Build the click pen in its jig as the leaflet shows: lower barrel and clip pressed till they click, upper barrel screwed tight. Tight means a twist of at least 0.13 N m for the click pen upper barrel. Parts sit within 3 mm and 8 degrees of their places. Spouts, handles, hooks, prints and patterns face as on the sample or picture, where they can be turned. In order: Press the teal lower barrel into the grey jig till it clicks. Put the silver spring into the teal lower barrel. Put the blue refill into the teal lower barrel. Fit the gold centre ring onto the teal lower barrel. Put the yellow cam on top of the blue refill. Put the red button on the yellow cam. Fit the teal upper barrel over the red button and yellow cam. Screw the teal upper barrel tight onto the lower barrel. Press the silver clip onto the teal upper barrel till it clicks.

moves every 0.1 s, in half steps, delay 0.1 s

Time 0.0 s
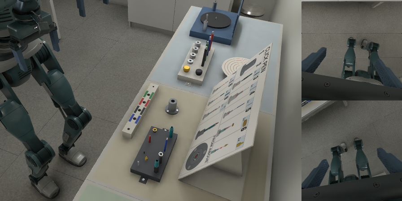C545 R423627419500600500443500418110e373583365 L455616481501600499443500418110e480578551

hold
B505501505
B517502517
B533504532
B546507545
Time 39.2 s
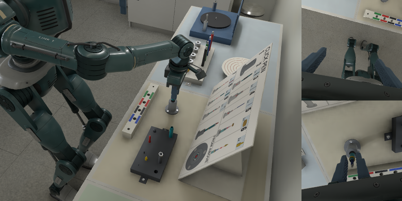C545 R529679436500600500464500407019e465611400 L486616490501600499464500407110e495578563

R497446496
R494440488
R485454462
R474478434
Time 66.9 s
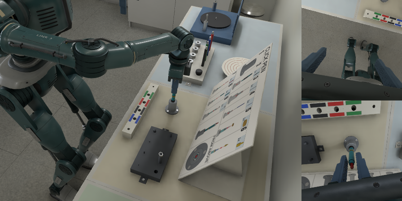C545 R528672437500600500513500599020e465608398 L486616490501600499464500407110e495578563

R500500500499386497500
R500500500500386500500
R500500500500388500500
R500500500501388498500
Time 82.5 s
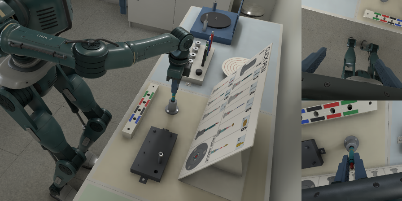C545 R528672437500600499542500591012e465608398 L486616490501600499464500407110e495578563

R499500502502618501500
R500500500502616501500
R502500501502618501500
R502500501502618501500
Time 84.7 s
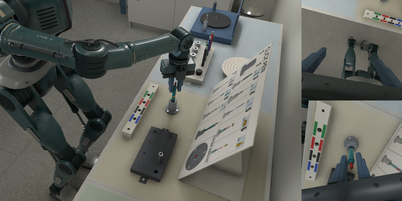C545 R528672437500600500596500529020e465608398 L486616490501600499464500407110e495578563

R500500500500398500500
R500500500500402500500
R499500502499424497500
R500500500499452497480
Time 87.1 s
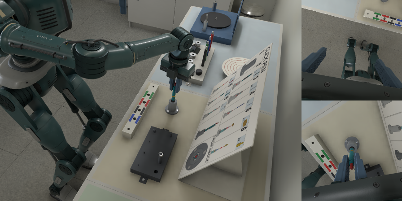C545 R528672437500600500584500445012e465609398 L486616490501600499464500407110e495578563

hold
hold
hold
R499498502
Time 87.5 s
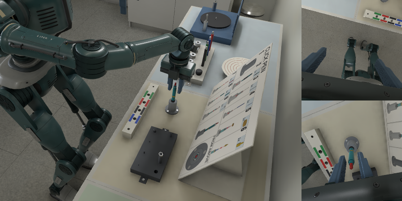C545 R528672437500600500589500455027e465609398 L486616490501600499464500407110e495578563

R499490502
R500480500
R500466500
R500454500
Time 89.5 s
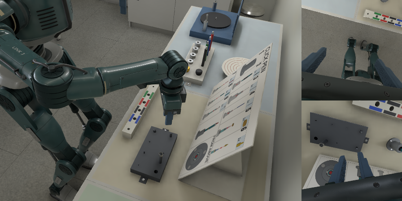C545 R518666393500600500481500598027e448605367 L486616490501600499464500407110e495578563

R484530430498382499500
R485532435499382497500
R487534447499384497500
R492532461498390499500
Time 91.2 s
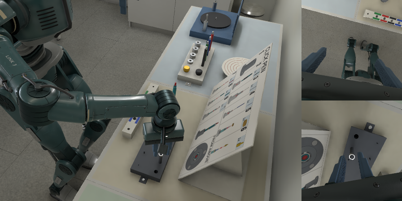C545 R513681373500600500401500485027e441612361 L486616490501600499464500407110e495578563

hold
hold
hold
hold
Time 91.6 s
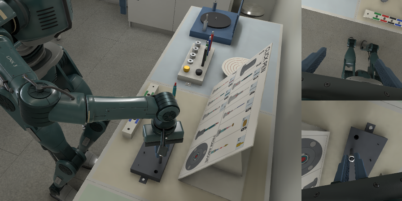C545 R513682373500600500401500485012e441612361 L486616490501600499464500407110e495578563

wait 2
R500492500
R500480500
R500464500
R500454500e496474494
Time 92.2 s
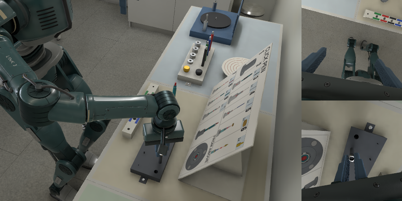C545 R513681373500600500401500485012e441612361 L486616490501600499464500407110e495578563

R501446503e498470495
R501446507499504502500e503470499
R504452524501528503500
R509458542502554501500
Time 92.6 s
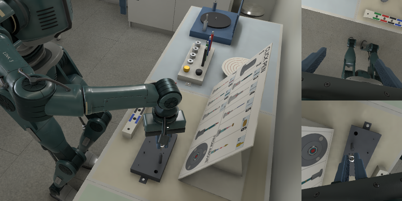C545 R513670374500600500401500486012e440606360 L486617490501600499464500407110e495578563

R513464557500582500500
R515464565499602502500
R516468570501610503500
R516470572502614501500
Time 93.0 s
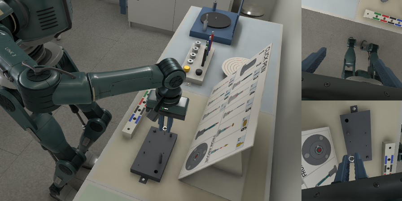C545 R516662385500600500408500539012e445602363 L486616490501600499464500407110e495578563

R517474570502614501500
R516476572502614501500
R515476571501614503500
R516476572499612502500
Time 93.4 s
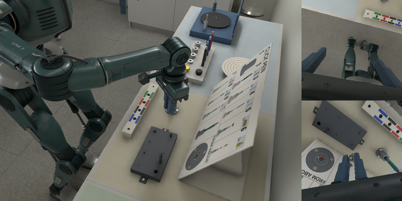C545 R519656400500600500466500594012e451600370 L486616490501600499464500407110e495578563

R518478573500614500500
R516482574500612500500
R516484572502614501500
R516486572501614503500
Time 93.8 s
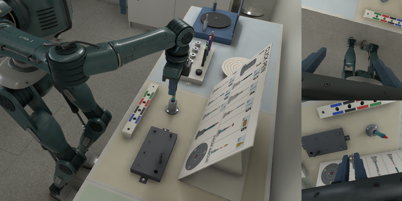C545 R523652415500600500544500590012e457597380 L486616490501600499464500407110e495578563

R516490572501614503500e527482559
R516494570500612500500e525484559
R514502558500612500500e519500549
R510512545502608501500e515504538
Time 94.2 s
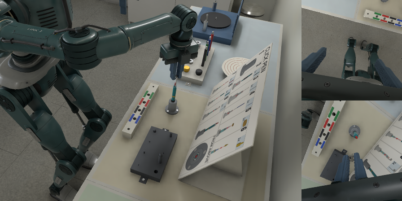C545 R527649430500600500596500529012e462595392 L486617490501600499464500407110e495578563

R506524525502588501500e509510522
R502532510500560500500
R500538500500530500500
R500540500
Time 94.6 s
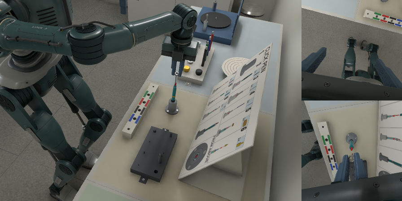C545 R528652436500600500596500471012e464597397 L486616490501600499464500407110e495578563

R500532500500502500500
R500522500
hold
hold
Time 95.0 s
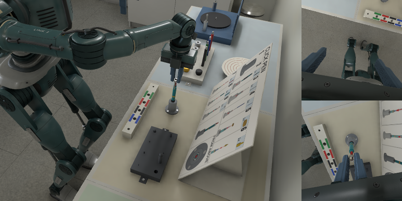C545 R528660436500600500593500463012e465600397 L486616490501600499464500407110e495578563

R500500500
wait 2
R499504502499502502500
R501510503496502503500
R500518504
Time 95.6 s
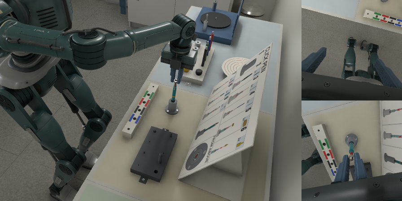C545 R528661436500600499593500462012e465600397 L486616490501600499464500407110e495578563

R501520503
R500518500
R500514500
R500510500
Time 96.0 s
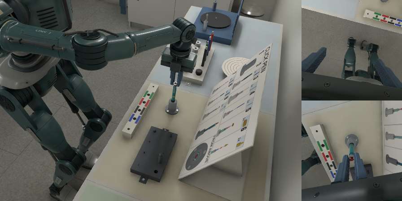C545 R528665437499600498593500462012e465602399 L486616490501600499464500407110e495578563

R500510500
hold
hold
hold
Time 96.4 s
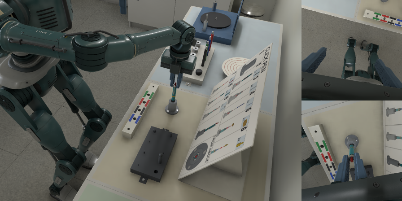C545 R528666437499600498593500462012e465603399 L486616490501600499464500407110e495578563

R500504500
R500510500
R500518500
R500524500
R500532500
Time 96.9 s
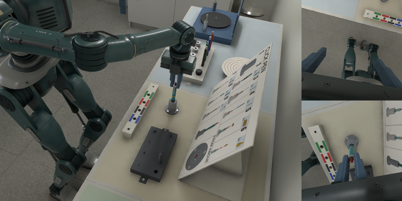C545 R528667437500600498593500462012e465604399 L486616490501600499464500407110e495578563

R500538500
R499540497
R499542497
hold
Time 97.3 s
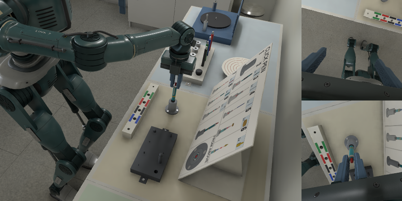C545 R528667437500600498593499462012e465604400 L485616490501600499464500407110e495578563

hold
R498524499
R498508499
R499500497
R499496497
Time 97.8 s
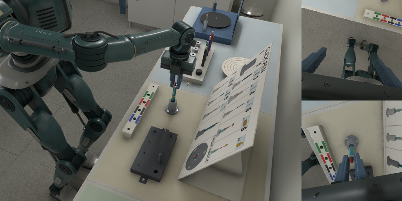C545 R528667437499600498593500462012e465604399 L486617490501600499464500407110e495578563

hold
hold
R500496500
hold
R500496500498500499512
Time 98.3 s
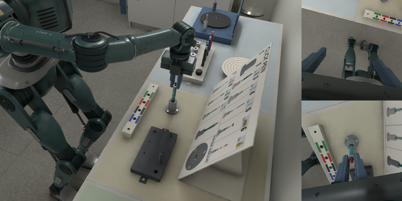C545 R528667437499600498593500462012e465604399 L486616490501600499464500407110e495578563

hold
hold
hold
R500498500500500500526
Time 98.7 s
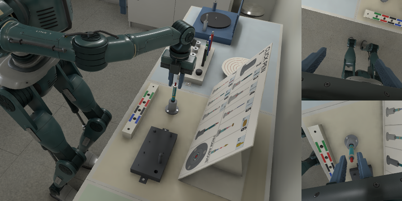C545 R528667437500600498593499462024e465603399 L486616490501600499464500407110e495578563

R500484500
R500466500
R500446500
R500432500
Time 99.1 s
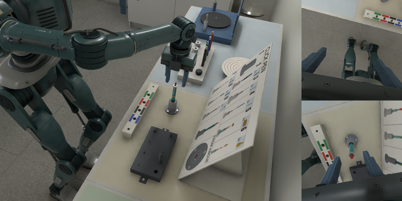C545 R528663437500600498593499462050e465602399 L486616490501600499464500407110e495578563

R498440499
R498458499
R500480500
hold
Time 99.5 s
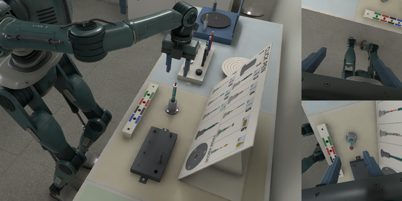C545 R528651437500600498593499462050e465595398 L486616490501600499464500407110e495578563

R500500500
hold
R501502498499498502474
R500516500499490502500
R500536500500482500500
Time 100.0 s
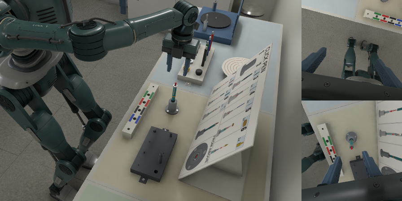C545 R528651437499600498593500463042e465595399 L486616490501600499464500407110e495578563

R500560500500478500500
R500572500502478501500
R499564502502486501500
R500542500
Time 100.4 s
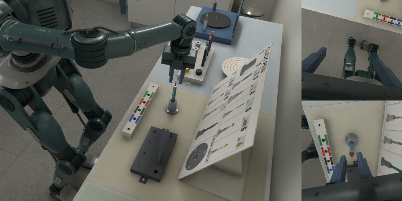C545 R528663437499600498597501478024e465601399 L486616490501600499464500407110e495578563

R502520501
hold
hold
R500500500498500499476
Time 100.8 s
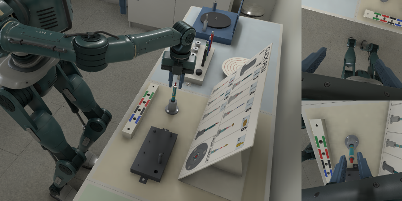C545 R528667437499600498598501478024e465604400 L486616490501600499464500407110e495578563

hold
hold
hold
hold
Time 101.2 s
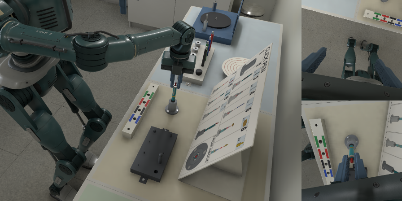C545 R528667437499600497598500478012e465604400 L486616490501600499464500407110e495578563

hold
R500500500500512500500
R500500500500524500500
R500500500500520500500
hold
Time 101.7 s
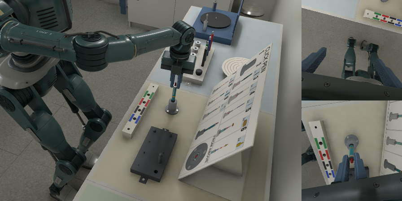C545 R528667437499600497596500471012e465604400 L486616490501600499464500407110e495578563

hold
R500500500500512500500
R500500500500520500500
hold
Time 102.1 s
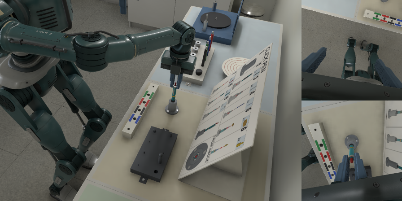C545 R528667437499600498594500465012e465604400 L486616490501600499464500407110e495578563

hold
R501500498501502498500
hold
hold
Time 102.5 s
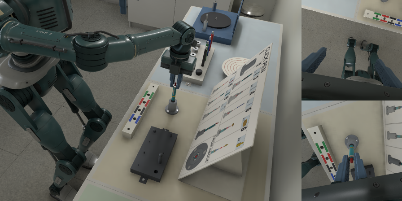C545 R528667437499600498591500459012e465604399 L486616490501600499464500407110e495578563

hold
R500500500500516500500
R500500500500528500500
R500500500500524500500
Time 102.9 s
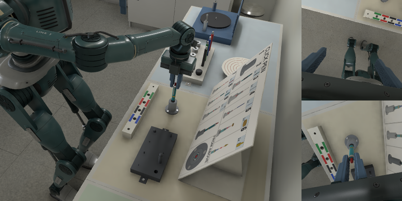C545 R528667437499600498590500456012e465604399 L486616490501600499464500407110e495578563

hold
hold
R500500500500516500500
R500500500500528500500
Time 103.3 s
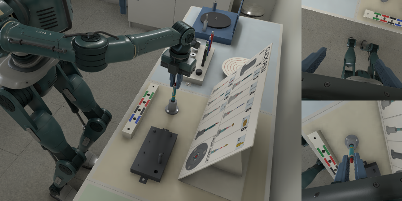C545 R528667437499600498585500447012e465604399 L486616490501600499464500407110e495578563

R500500500500524500500
hold
hold
R503500499500476500500
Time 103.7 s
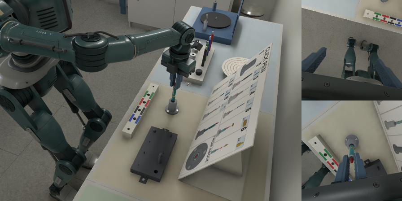C545 R528667437499600498577500436012e465604399 L486616490501600499464500407110e495578563

R503500499500454500500
R500500500500464500500
R500500500500486500500
hold
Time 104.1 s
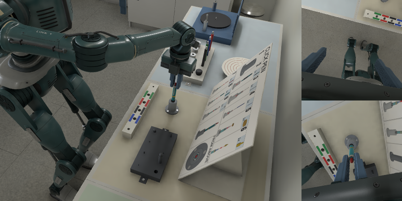C545 R528667437499600498588500453012e465604399 L486616490501600499464500407110e495578563

hold
hold
R500498500
R500496500
R500494500
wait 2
R500494500498498499512
hold
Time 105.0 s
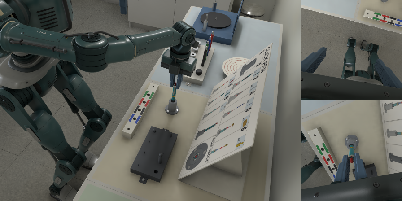C545 R528667437499600498589500454012e465604399 L486617490501600499464500407110e495578563

R500494500500500500500
hold
hold
hold
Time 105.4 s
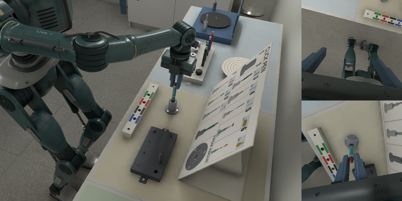C545 R528667437499600498589500454012e465604399 L486616490501600499464500407110e495578563

hold
hold
R500494500500500500526
R500478500
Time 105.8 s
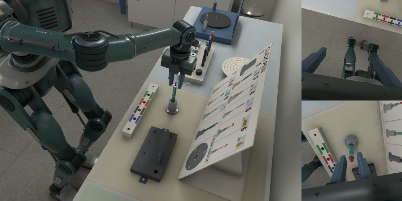C545 R528666437499600498589500454024e465603399 L486617490501600499464500407110e495578563

R500456500
R500436500
R500434500
R500446500
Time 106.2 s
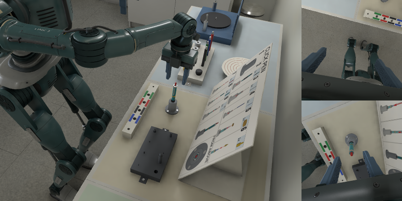C545 R528660437499600498589500454050e465599399 L486617490501600499464500407110e495578563

R500468500
hold
R500498500
hold
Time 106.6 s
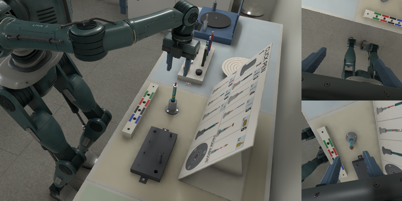C545 R528650437499600498589500454050e465595399 L486616490501600499464500407110e495578563

hold
hold
hold
hold
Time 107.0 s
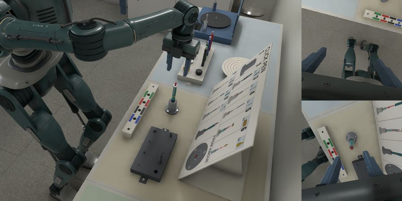C545 R528650437499600498589500454050e465595399 L486616490501600499464500407110e495578563

hold
hold
hold
hold
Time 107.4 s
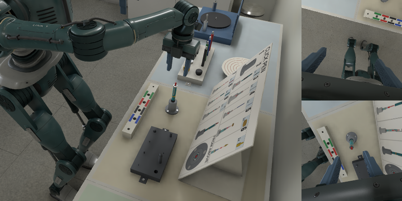C545 R528650437499600498589500454050e465595399 L486616490501600499464500407110e495578563

done
